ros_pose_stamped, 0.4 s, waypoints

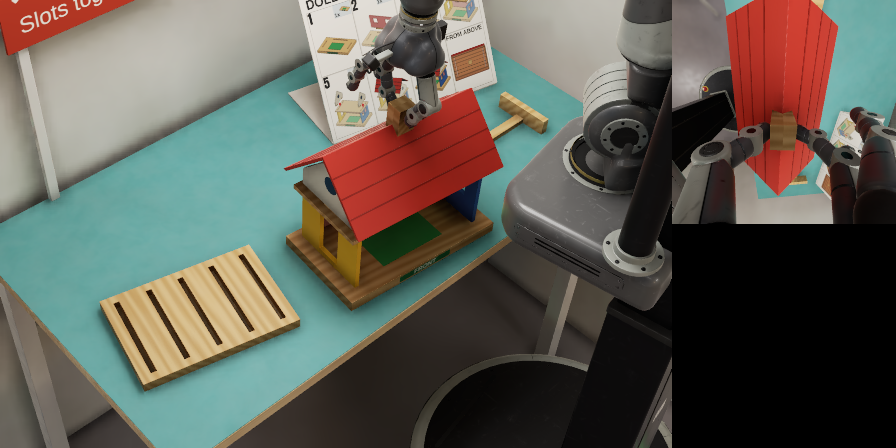R 398 94 313, 7 1 -100, 96 -26 6, 25, tips 0 -27 175, 30 95 176, 0 21 177, -30 95 176. Camera -325 1272 1443, 41 -57 -72, -79 -61 3
pose: {position: {x: 0.3983, y: 0.0937, z: 0.3132}, orientation: {x: 0.794, y: 0.607, z: 0.029, w: 0.016}}
gripper: {position: 0.0250}
thumb: {thumb_x: 0.0000, thumb_y: -0.0273, thumb_z: 0.1752}
index: {index_x: 0.0303, index_y: 0.0947, index_z: 0.1759}
middle: {middle_x: 0.0000, middle_y: 0.0210, middle_z: 0.1774}
ring: {ring_x: -0.0303, ring_y: 0.0947, ring_z: 0.1759}

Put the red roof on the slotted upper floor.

pose: {position: {x: 0.3988, y: 0.0947, z: 0.3076}, orientation: {x: 0.794, y: 0.607, z: 0.027, w: 0.019}}
gripper: {position: 0.0100}
thumb: {thumb_x: 0.0000, thumb_y: -0.0018, thumb_z: 0.1646}
index: {index_x: 0.0303, index_y: 0.0946, index_z: 0.1759}
middle: {middle_x: 0.0000, middle_y: -0.0163, middle_z: 0.1577}
ring: {ring_x: -0.0303, ring_y: 0.0953, ring_z: 0.1758}
